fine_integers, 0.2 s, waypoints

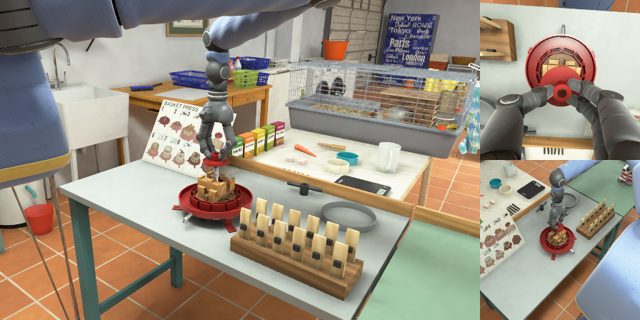R 644 -112 1012, 0 -1 -100, -17 99 -1, 21, tips 0 -21 176, 15 22 178, -15 21 178. Base. Camera -134 -973 1415, 67 65 -34, 71 -71 4
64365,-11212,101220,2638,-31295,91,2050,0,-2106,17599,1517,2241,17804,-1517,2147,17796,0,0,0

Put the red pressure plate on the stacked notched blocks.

64401,-11280,100583,2486,-31337,200,556,0,-506,16999,1517,818,17306,-1517,547,17196,3,5,5
